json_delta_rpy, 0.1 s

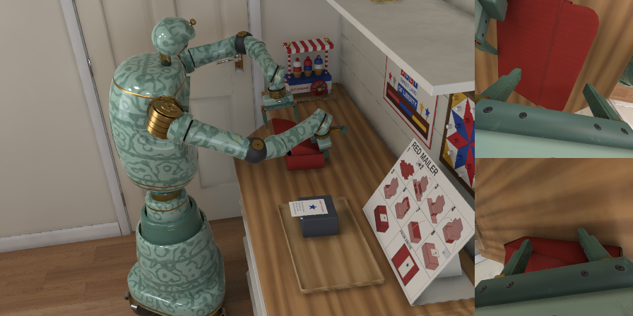R 657 -27 47, 18 53 -83, 8 -85 -52, 80. L 498 15 147, 9 0 -100, -100 1 -9, 109. Base. Camera 288 -1695 1072, 1 85 -53, 99 -6 -8

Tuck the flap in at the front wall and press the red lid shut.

{"left": {"position": {"x": 7.1, "y": 0.7, "z": -8.1}, "rotation": {"roll": 0.1, "pitch": 2.1, "yaw": -0.1}}}
